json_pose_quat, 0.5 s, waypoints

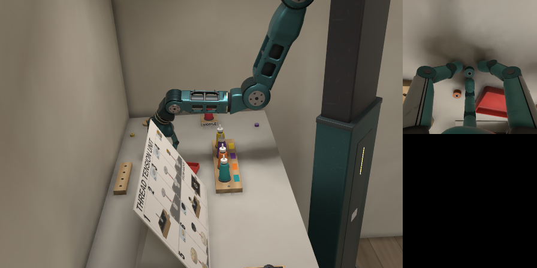R 443 254 16, 0 0 -100, -98 -20 0, 31, tips 0 -24 152, 21 12 153, -21 12 153. Base. Camera -536 1158 822, 58 -66 -48, -77 -63 -6
{"arm": {"position": [0.443, 0.254, 0.016], "rotation": [0.000, -0.774, 0.633, 0.000], "gripper": 0.031, "thumb": [0.000, -0.024, 0.152], "index": [0.021, 0.012, 0.153], "middle": [-0.021, 0.012, 0.153]}, "base": [0.000, 0.000, 0.000]}

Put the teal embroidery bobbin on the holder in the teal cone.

{"arm": {"position": [0.443, 0.254, 0.013], "gripper": 0.003, "thumb": [0.000, -0.015, 0.151], "index": [0.012, 0.007, 0.150], "middle": [-0.012, 0.007, 0.150]}}
